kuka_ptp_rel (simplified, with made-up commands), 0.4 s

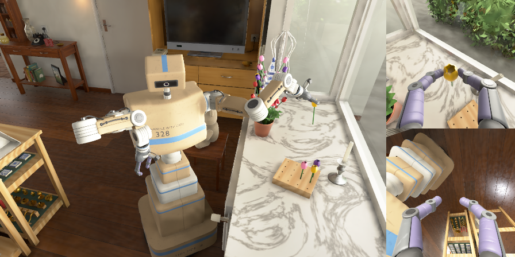R joints 123 31 -88 135 -84 38 -112, 245 -207 236, -15 -5 -99, 62 -78 -5, 36, tips 0 -27 146, 0 26 147. L joints 104 12 56 96 70 -10 -14, 278 776 401, 7 82 -56, 99 0 12, 25, tips 0 21 146, 0 -20 146. Torso joints 376. Base. Camera 1205 -324 1110, -77 30 -56, 38 92 -2

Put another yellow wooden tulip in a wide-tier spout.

R: PTP_REL {A1 -0.01, A2 0.01, A3 -0.03, A4 -0.05, A5 -0.02, A6 -0.02, A7 -0.07}
R: GRIP(35.8)
L: PTP_REL {A1 1.59, A2 11.65, A3 -0.59, A4 -0.58, A5 -1.38, A6 -5.60, A7 -13.82}
L: GRIP(10.3)
